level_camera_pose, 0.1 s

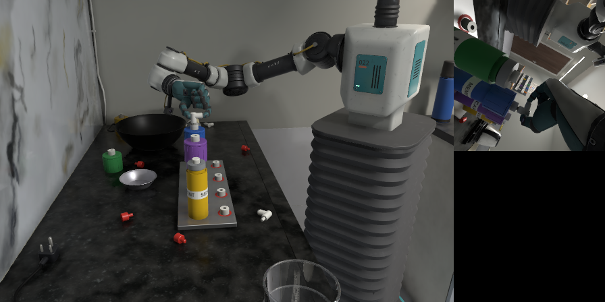R -83 292 995, 10 25 -96, 99 2 11, 17, tips 16 25 124, 14 69 125, 7 45 63, -11 43 56, -22 42 51. Base. Camera 503, 0 37 93, 100 0 0
R479573499510525404599502511017t500500500i500500500m500500500r500500500l500500500 B500500500

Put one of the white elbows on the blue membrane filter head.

R480573499510525404599502510004t500499500i501500500m500500501r501500500
